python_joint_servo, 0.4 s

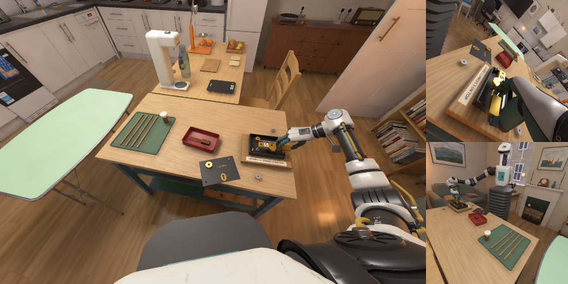R joints 19 53 79 95 -87 -80, 440 -442 845, 11 11 -99, 30 94 14, 44, tips 13 18 124, 25 77 126, 7 77 126, -10 43 56, -22 42 51. Torso joints 331. Base. Head -9 50. Camera 90 -18 1424, 60 -9 -80, -15 -99 0
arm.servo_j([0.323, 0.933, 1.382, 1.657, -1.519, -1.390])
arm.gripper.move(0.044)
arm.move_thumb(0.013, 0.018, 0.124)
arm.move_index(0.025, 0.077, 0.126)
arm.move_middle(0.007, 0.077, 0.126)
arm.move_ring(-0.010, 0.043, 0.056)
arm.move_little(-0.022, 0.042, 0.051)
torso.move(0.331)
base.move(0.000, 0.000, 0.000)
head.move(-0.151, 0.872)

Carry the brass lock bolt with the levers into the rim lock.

arm.servo_j([0.275, 0.956, 1.387, 1.724, -1.449, -1.446])
arm.gripper.move(0.029)
arm.move_thumb(0.017, 0.055, 0.111)
arm.move_index(0.022, 0.057, 0.121)
arm.move_middle(0.006, 0.056, 0.118)
arm.move_ring(-0.010, 0.043, 0.055)
arm.move_little(-0.022, 0.042, 0.050)
